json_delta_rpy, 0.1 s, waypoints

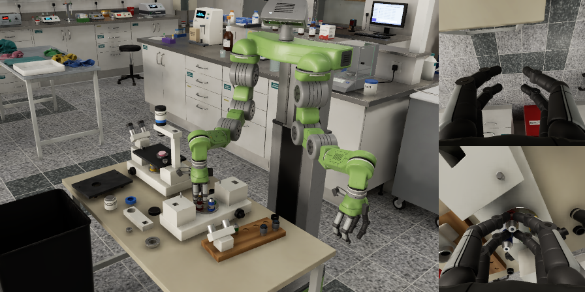R 501 31 109, -1 0 -100, -50 -87 0, 3, tips 19 -9 146, 18 9 146, -18 10 146, -18 -9 146. L 313 605 177, 0 0 -100, -99 10 0, 35, tips 18 25 147, 18 -25 147, -18 -25 147, -18 25 147. Base. Camera 1370 1241 976, -57 -72 -39, -79 62 2

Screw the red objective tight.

{"right": {"position": {"x": 1.4, "y": -4.7, "z": 0.2}, "rotation": {"roll": 0.1, "pitch": -0.2, "yaw": -42.4}, "grip": 0.00, "thumb": {"thumb_x": 0.0, "thumb_y": 5.5, "thumb_z": 0.0}, "index": {"index_x": 0.0, "index_y": -7.8, "index_z": -1.8}, "middle": {"middle_x": 0.0, "middle_y": -7.4, "middle_z": -1.6}, "ring": {"ring_x": 0.0, "ring_y": 8.5, "ring_z": -1.7}}, "left": {"rotation": {"roll": -0.2, "pitch": 0.2, "yaw": 0.7}, "thumb": {"thumb_x": 0.0, "thumb_y": -0.2, "thumb_z": -0.5}, "index": {"index_x": 0.0, "index_y": -0.1, "index_z": -0.2}, "middle": {"middle_x": 0.0, "middle_y": -0.1, "middle_z": -0.2}, "ring": {"ring_x": 0.0, "ring_y": 0.1, "ring_z": -0.2}}}
